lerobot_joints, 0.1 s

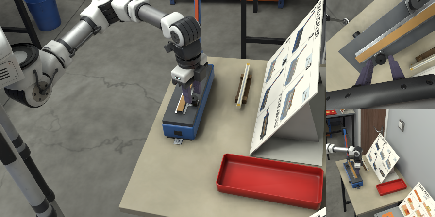R joints -26 100 79 107 77 97 164, 649 -226 107, 0 0 -100, 92 39 0, 37. Torso joints 566. Base. Camera 224 -1037 941, 27 67 -69, 86 -48 -14
{"j1.pos": -25.9, "j2.pos": 100.2, "j3.pos": 79.1, "j4.pos": 107.4, "j5.pos": 76.9, "j6.pos": 97.4, "j7.pos": 163.8, "grip.pos": 34, "t1.pos": 566.0, "forward.pos": 0.0, "left.pos": 0.0, "turn_left.pos": 0.0}

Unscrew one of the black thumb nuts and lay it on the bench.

{"j1.pos": -26.0, "j2.pos": 99.6, "j3.pos": 79.8, "j4.pos": 107.9, "j5.pos": 77.7, "j6.pos": 96.8, "j7.pos": 163.6, "grip.pos": 15, "t1.pos": 566.1, "forward.pos": 0.1, "left.pos": 0.2, "turn_left.pos": 0.0}
